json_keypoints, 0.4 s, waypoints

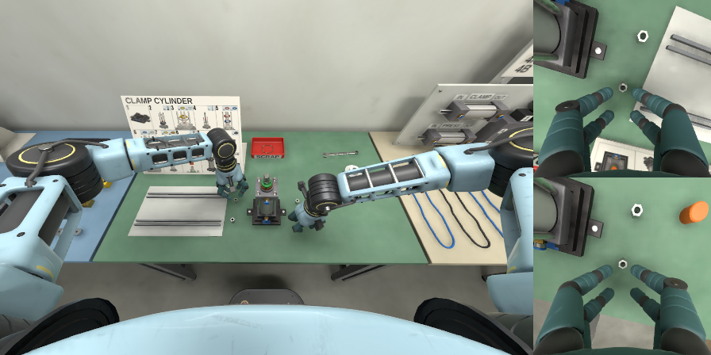R 354 -123 50, 8 3 -100, 30 -96 0, 23, tips 18 -20 131, 19 19 131, -19 19 131, -19 -19 131. L 472 119 51, -8 -2 -100, -29 96 0, 23, tips 19 19 131, 19 -20 131, -19 -19 131, -19 19 131. Base. Head 0 54. Camera 127 0 621, 58 0 -81, 0 -100 0
{"right": {"points": [344.8, -126.1, 169.4, 348.1, -102.5, 49.8, 360.7, -143.2, 49.7], "thumb": [18.5, -19.8, 131.4], "index": [18.6, 18.9, 131.1], "middle": [-18.6, 19.4, 131.0], "ring": [-18.6, -19.3, 131.0]}, "left": {"points": [482.3, 121.9, 170.1, 466.1, 139.6, 50.6, 478.6, 98.7, 50.5], "thumb": [18.6, 19.5, 130.8], "index": [18.6, -19.5, 130.7], "middle": [-18.6, -19.1, 131.2], "ring": [-18.6, 19.4, 131.3]}, "base": [0.0, 0.0, 0.000], "head": [0.000, 0.948]}

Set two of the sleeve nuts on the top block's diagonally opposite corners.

{"right": {"points": [345.8, -125.5, 164.7, 349.1, -101.9, 45.2, 361.7, -142.5, 45.1], "thumb": [18.5, -19.9, 131.4], "index": [18.6, 19.3, 131.2], "middle": [-18.6, 19.8, 131.1], "ring": [-18.6, -19.6, 131.1]}, "left": {"points": [483.6, 123.3, 164.7, 467.2, 140.9, 45.2, 480.0, 100.1, 45.1], "thumb": [18.5, 20.5, 131.1], "index": [18.6, -19.8, 130.8], "middle": [-18.6, -19.4, 131.3], "ring": [-18.6, 19.7, 131.3]}, "base": [0.1, 0.0, 0.000]}
